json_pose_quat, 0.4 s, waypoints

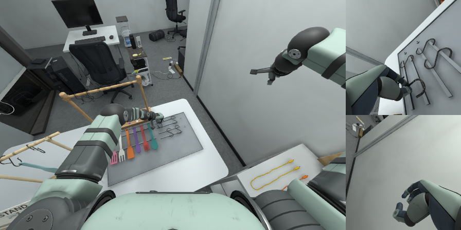R 562 -446 462, 2 -32 -95, 87 -46 17, 7, tips 15 25 90, 15 53 92, 6 36 62, -8 34 56. L 586 96 50, 0 1 -100, -64 77 1, 0, tips 13 -32 104, 14 -43 106, 5 -37 58, -8 -35 51. Base. Head 0 55. Camera 128 -1 808, 57 0 -82, 0 -100 0
{"right": {"position": [0.562, -0.446, 0.462], "rotation": [0.144, 0.850, 0.501, -0.072], "gripper": 0.007, "thumb": [0.015, 0.025, 0.090], "index": [0.015, 0.053, 0.092], "middle": [0.006, 0.036, 0.062], "ring": [-0.008, 0.034, 0.056]}, "left": {"position": [0.586, 0.096, 0.050], "rotation": [0.002, -0.342, 0.940, 0.004], "gripper": 0.000, "thumb": [0.013, -0.032, 0.104], "index": [0.014, -0.043, 0.106], "middle": [0.005, -0.037, 0.058], "ring": [-0.008, -0.035, 0.051]}, "base": [0.000, 0.000, 0.000], "head": [0.002, 0.960]}

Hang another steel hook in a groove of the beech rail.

{"right": {"position": [0.563, -0.447, 0.461], "index": [0.015, 0.054, 0.091], "middle": [0.006, 0.037, 0.061], "ring": [-0.008, 0.034, 0.055]}, "left": {"position": [0.559, 0.141, 0.052], "rotation": [0.003, -0.205, 0.979, 0.005], "thumb": [0.014, -0.037, 0.103], "index": [0.015, -0.039, 0.104], "middle": [0.005, -0.037, 0.057]}}
